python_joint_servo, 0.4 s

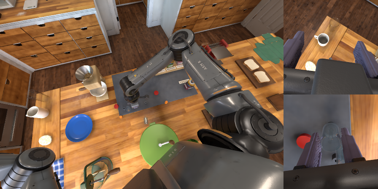R joints 87 26 -115 110 -66 -11 104, 387 -117 985, 0 0 -100, -93 38 0, 38. L joints 64 11 21 82 12 -104 -35, 685 472 1423, 71 0 -70, 0 -100 0, 94. Torso joints 576. Base. Head -39 69. Camera 203 -35 1683, 28 -23 -93, -63 -77 0
right.servo_j([1.520, 0.462, -2.006, 1.915, -1.155, -0.195, 1.810])
right.gripper.move(0.038)
left.servo_j([1.119, 0.189, 0.358, 1.438, 0.210, -1.817, -0.603])
left.gripper.move(0.094)
torso.move(0.576)
base.move(0.000, 0.000, 0.000)
head.move(-0.686, 1.200)

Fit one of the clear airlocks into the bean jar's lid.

right.servo_j([1.532, 0.467, -1.998, 1.927, -1.167, -0.185, 1.818])
right.gripper.move(0.030)
